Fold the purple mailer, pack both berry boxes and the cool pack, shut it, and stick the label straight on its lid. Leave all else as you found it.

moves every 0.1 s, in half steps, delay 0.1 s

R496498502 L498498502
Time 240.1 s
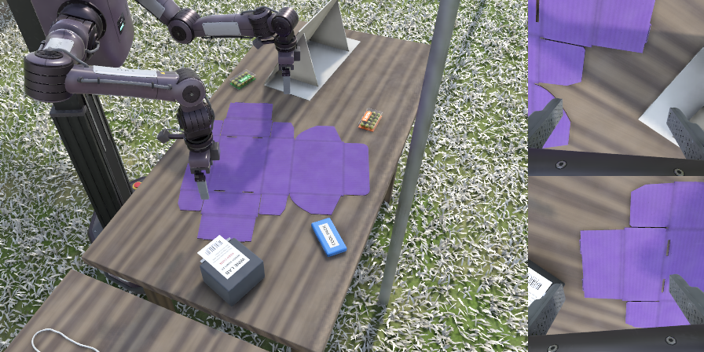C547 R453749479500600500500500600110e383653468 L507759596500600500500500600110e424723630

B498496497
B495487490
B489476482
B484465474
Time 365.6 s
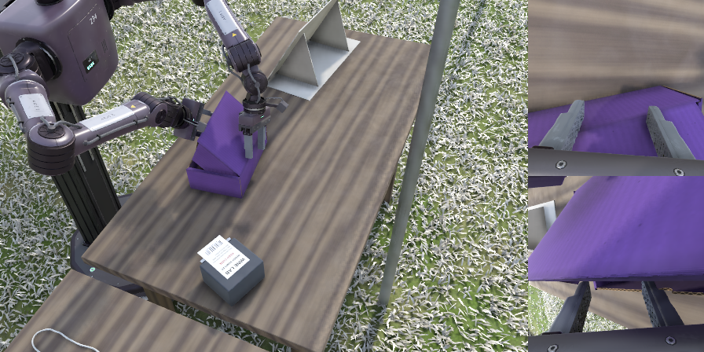C547 R448759546543571555468569435053e379684447 L482770525496593463456465417065e446680611

R498500500509534513500
R498502500509532511500
R496502500509532511500
R494508500507530509500
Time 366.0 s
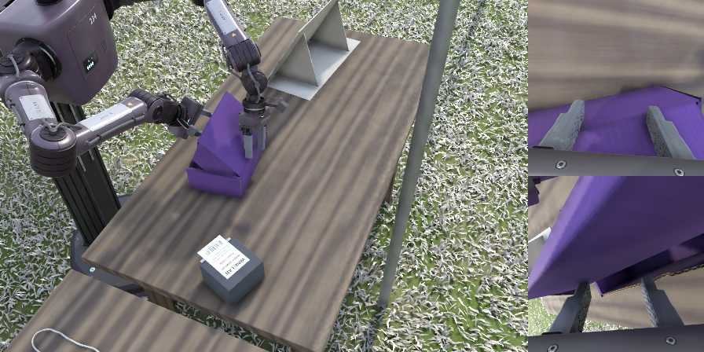C547 R447759546549572548445569453053e380687447 L482770525496593463456465417065e446680611

R494516498504524504500
R492528497498510500500
R492538499492498495500e511510509
R494540502489490491500
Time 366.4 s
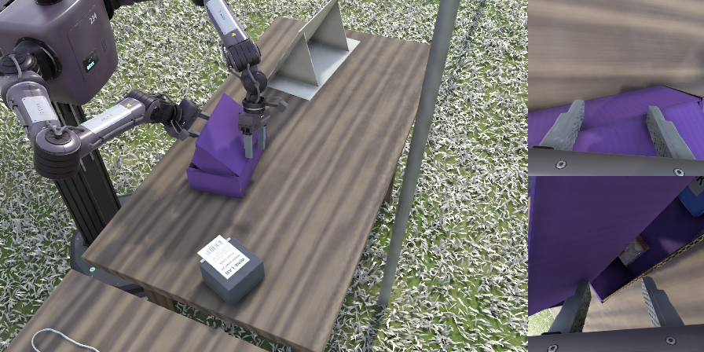C547 R445763546554573543437568464053e381690448 L482770525496593463456465417065e446680611

R494536504489488491500
R496524504492492495500
hold
hold
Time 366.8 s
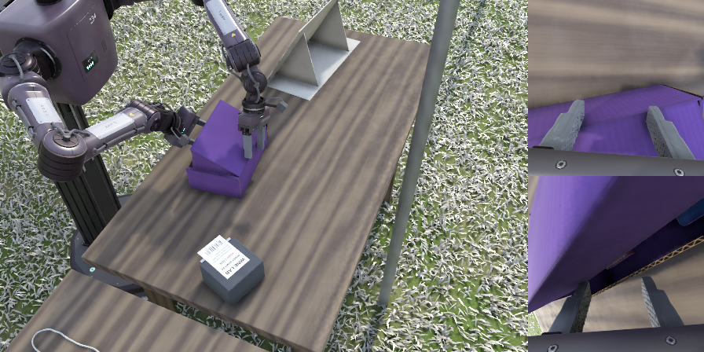C547 R443770547554573542443568454053e382692449 L481770525495593464455466417065e446680611

hold
L494466506
L487430509502500500500
L477428518512496499500
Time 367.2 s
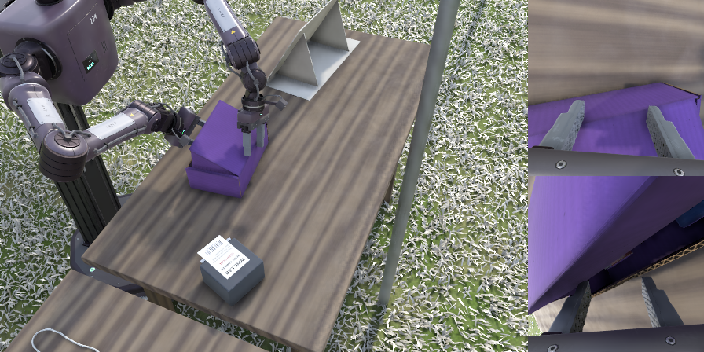C547 R444771547554573542443568454053e382692450 L481765525495593464455466417065e446678612

L464450534524490500460
L457464537528488498460e489454479
L455470541530488498460
L453472543530488500500
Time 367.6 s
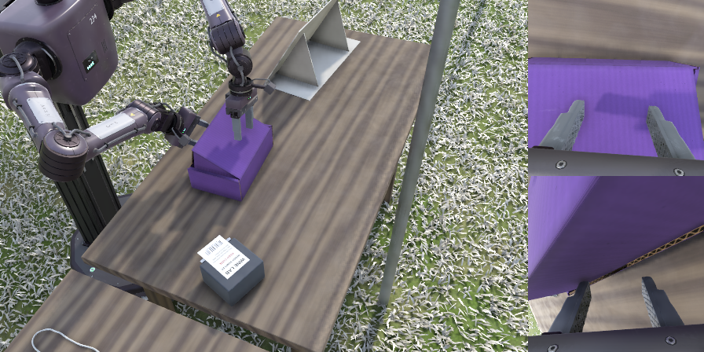C547 R444771546554573541443568454053e383692450 L473755532499598480461481410065e445668613

L451476543528488500500e488466477
L443496540522490500462e489468487
L438516534512494499500e496486500
L456528521506498500500
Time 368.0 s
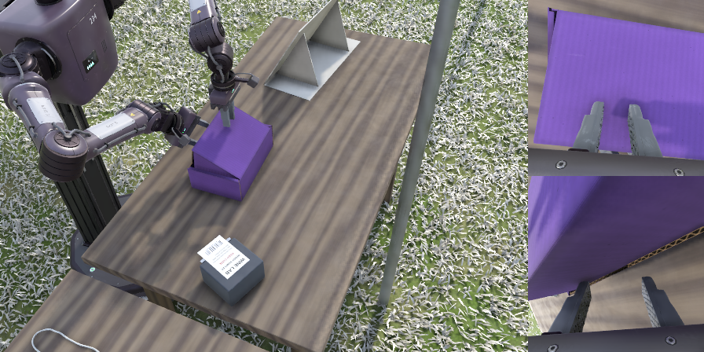C547 R444770546554573541443568454053e383692450 L463751540500600497468498405025e442659610

R496498504 L481532509
R479496509 L492526503
R459492507 L496516502
R446480476 L496508502
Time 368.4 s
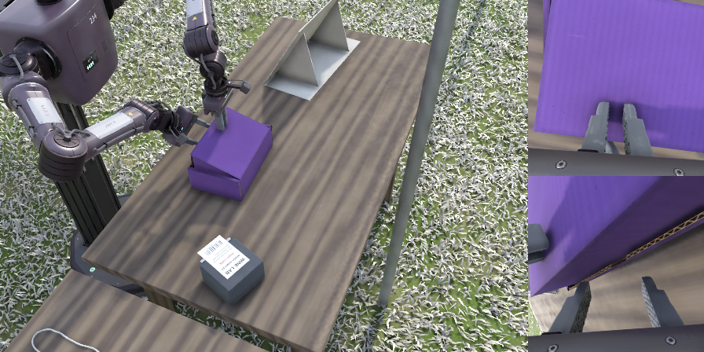C547 R441770547554573541443568454053e382692449 L458758543500600500469500405014e443661611

R440470444500502498500 L494510504
R447466426502506494500 L492520503
R459470427503510492500 L492528503
R477484456e417504478 L496520502
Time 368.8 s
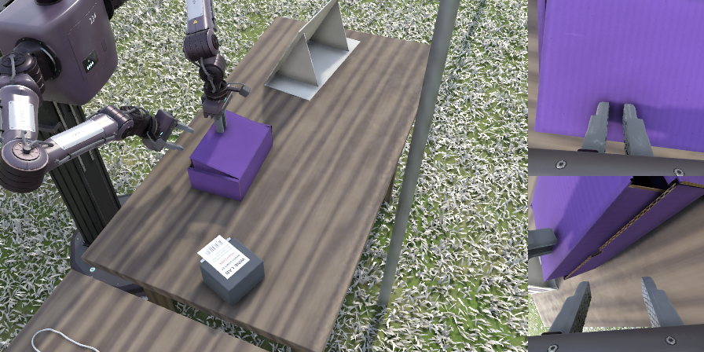C547 R430764537557572541444570456053e364690440 L457760543500600500469500405014e443663611

R495496488500502498500e464520496
R502500502e484528501
Re486528501
Re486528503
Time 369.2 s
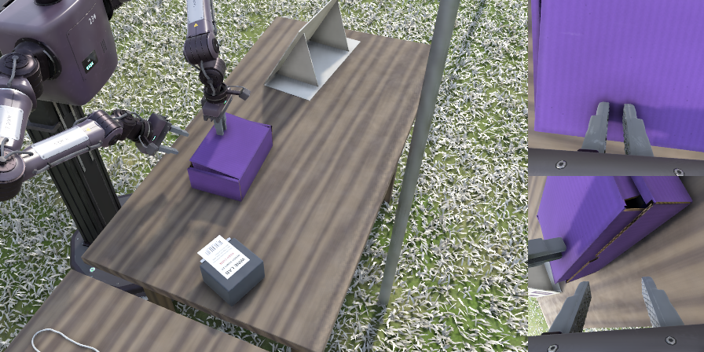C547 R427762531560570539444571458053e351693438 L456763543500600500469500405014e443665610

Re486526503
Re488526505
Re488528505
Re488528505
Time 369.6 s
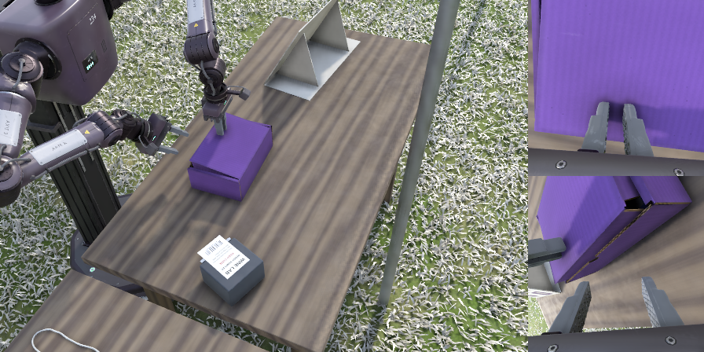C547 R427762531560570539444571458053e347699438 L456763543500600500469500405014e444665610

Re487528507
Re487528507
Re487528509
Re487530511
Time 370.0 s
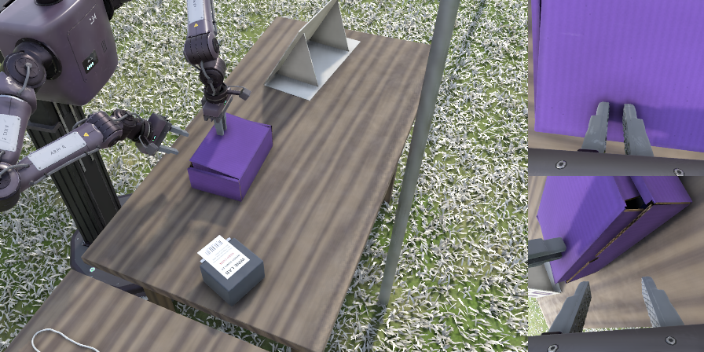C547 R427762531559570539444571458053e344705440 L456763543500600500469500405014e444665610

Re485532511
Re485534513
Re485534515
Re485536517
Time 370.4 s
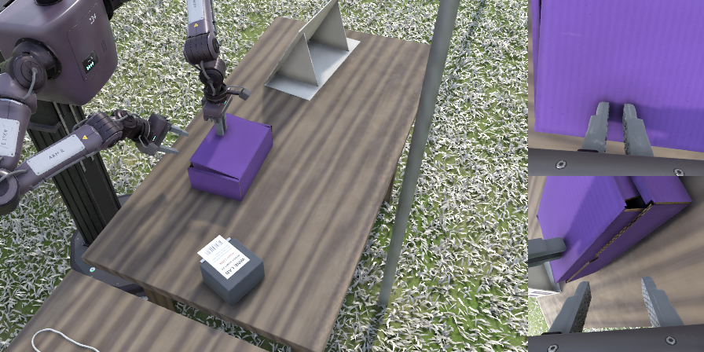C547 R427762531560570539444571458053e340711442 L456763543500600500469500405014e444665610

Re485540519
Re482544523
Re482546527
Re482548533
